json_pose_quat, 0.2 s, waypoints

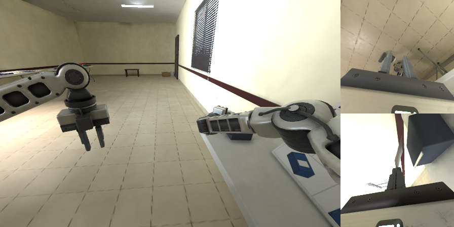R 709 -302 140, 66 -74 -8, -6 6 -100, 0. L 444 234 161, 0 0 -100, 42 -91 0, 28. Base. Camera 132 -1 412, 91 -1 -42, -1 -100 0
{"right": {"position": [0.709, -0.302, 0.140], "rotation": [0.241, -0.262, 0.688, -0.632], "gripper": 0.000}, "left": {"position": [0.444, 0.234, 0.161], "rotation": [0.001, -0.977, -0.214, 0.002], "gripper": 0.028}, "base": [0.000, 0.000, 0.000]}

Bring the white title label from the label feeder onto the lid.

{"right": {"position": [0.700, -0.299, 0.168], "rotation": [0.260, -0.294, 0.689, -0.610]}, "left": {"position": [0.443, 0.234, 0.162]}}
